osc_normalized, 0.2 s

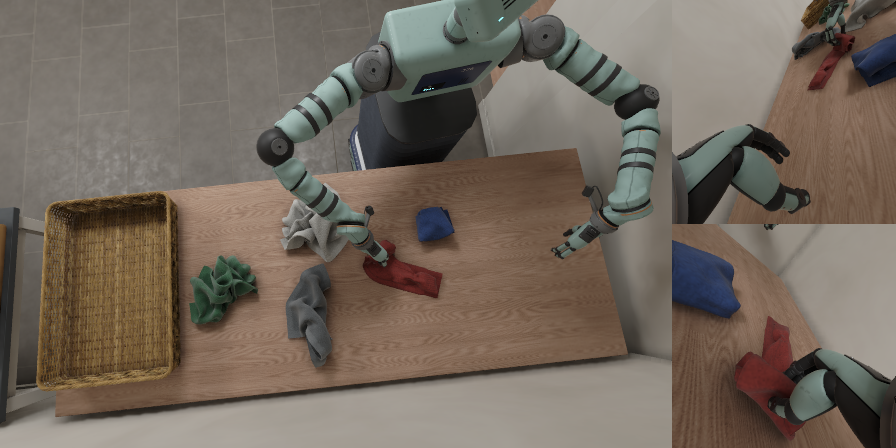R 521 -279 39, 6 4 -100, 83 55 7, 9, tips 13 30 103, 18 51 105, 3 52 105. L 609 226 150, 0 0 -100, -64 77 0, 46, tips 13 -10 105, 18 -69 106, 3 -69 106. Base. Camera 620 -420 1186, -19 3 -98, 22 98 -1

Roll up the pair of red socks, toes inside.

[0.003, 0.002, 0.018, -0.107, 0.148, -0.002, 1.00, 0.000, 0.000, 0.000, 0.000, 0.000, 0.000, 0.000, 0.000, 0.000, 0.000, 0.000, 0.000, 0.000, 0.000, 0.000, -0.14, 0.000, 0.000, 0.000, 0.000, 0.000, 0.000, 0.000, 0.000, 0.000, 0.000, 0.000, 0.000]
